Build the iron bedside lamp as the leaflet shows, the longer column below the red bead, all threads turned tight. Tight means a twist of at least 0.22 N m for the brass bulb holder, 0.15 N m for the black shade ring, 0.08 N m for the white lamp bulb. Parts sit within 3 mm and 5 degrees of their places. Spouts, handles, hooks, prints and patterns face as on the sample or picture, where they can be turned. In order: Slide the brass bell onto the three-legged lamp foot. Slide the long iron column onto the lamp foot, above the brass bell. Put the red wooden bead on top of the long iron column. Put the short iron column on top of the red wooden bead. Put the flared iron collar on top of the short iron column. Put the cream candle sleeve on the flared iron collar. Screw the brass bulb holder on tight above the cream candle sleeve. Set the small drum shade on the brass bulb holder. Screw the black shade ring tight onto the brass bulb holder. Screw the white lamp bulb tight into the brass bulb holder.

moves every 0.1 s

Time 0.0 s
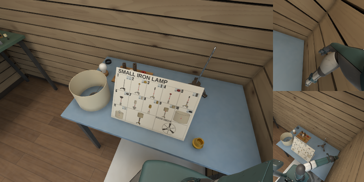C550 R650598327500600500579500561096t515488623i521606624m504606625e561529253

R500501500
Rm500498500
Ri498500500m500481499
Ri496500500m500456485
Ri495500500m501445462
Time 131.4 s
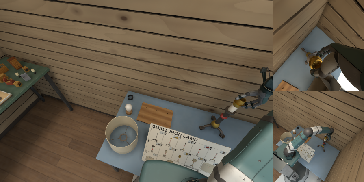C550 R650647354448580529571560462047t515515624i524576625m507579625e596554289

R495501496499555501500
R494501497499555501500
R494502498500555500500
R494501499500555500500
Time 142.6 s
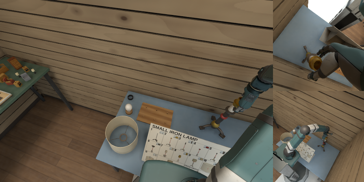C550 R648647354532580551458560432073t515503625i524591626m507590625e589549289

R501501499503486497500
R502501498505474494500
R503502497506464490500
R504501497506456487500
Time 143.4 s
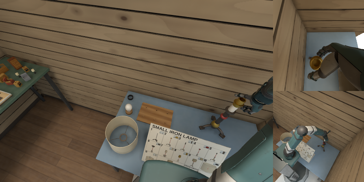C550 R649646354484572568563560452072t515503624i524591626m507590625e586542280

R503499502496453475500
R502498502494455474500
R500498502492456473500
R498498503491457471500
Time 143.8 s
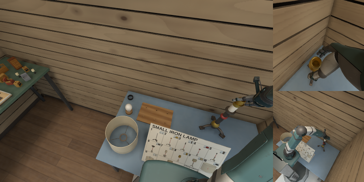C550 R649646354476586545597525504072t515503624i524591626m507590625e585541278

R497498504489458470500
R496499503488459469500
R496499503487461467500
R495499503486462466500
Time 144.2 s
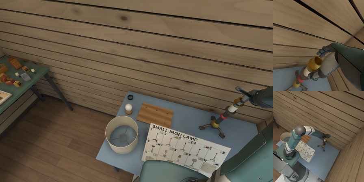C550 R649645354502598520579486559072t515503624i524591626m507590625e582540277

R494500503485464464500
R493502502484466463500
R493503501483467462500
R494504500483470461500
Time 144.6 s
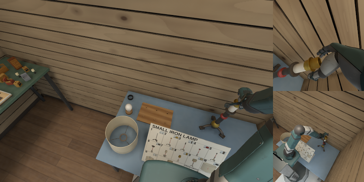C550 R648645354549587510527474593072t515503624i524591626m507590625e580539277

R494505500483472460500
R495505500484476461500
R496505500485480464500
R497505499489486473500
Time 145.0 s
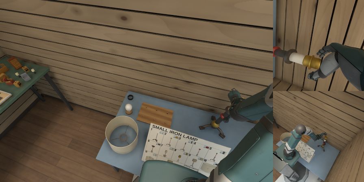C550 R648645354584552516485494599072t515503624i524591626m507590625e581541281

R499503499493492483500
R500502499496496492500
hold
R500501500500500500500
hold
Rt500504500i500496500m500495500
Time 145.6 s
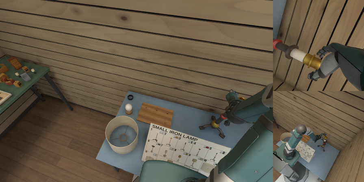C550 R648645354588543518480500598072t515503624i524591626m507590625e582542283

hold
Rt500504500i500496500m500495500
Rt500504500i500496500m500495500
Rt500504500i500496500m500495500
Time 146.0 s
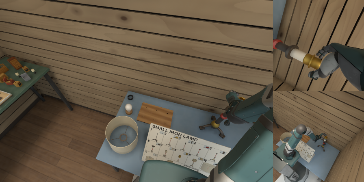C550 R648645354588543518480500598062t515508625i524586626m507584625e582542283

Rt500504500i500496500m500495500
Rt500504500i500496500m500495500
Rt500504500i500495500m500495500
Rt500504500i500495500m500495500
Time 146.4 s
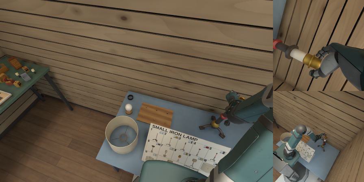C550 R648645354588543518480500598052t515513625i524580626m507578626e582542283

Rt500504500i500495500m500495500
Rt500504500i500494500m500495500
Rt500504500i500494500m500494500
Rt500504500i500494500m500494500
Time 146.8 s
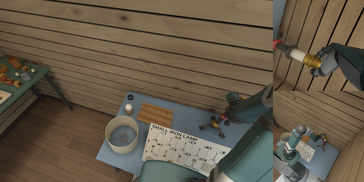C550 R648645354588543518480500598042t515517625i524574626m507573626e582542283

Rt500504500i500494500m500500499
Rt500505500i500499500
Rt500505500
Rt500502500
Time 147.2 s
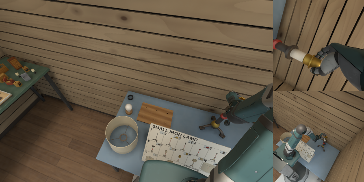C550 R648645354588543518480500598035t515522625i524572626m507573625e582542283

Rt500510498i499491498m499494499
Rt501520494i498485496m499489497
Rt502529490i498480494m499485495
Ri498481495
R500501499500501502500i498480495
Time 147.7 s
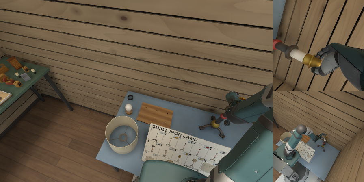C550 R647645355588544518480500598032t515524624i524572626m506570625e582542283

R500500499499501504500
R501500500498503508500
R501499500498504512500
R502498500497506516500
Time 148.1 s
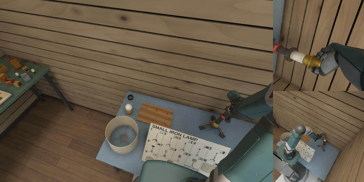C550 R648645355583553515483499599032t515523624i524571626m506569624e581541281

R502498500497508519500
R502498500498509520500
R502498500498511520500
R502498500499512519500t505530490m500490497
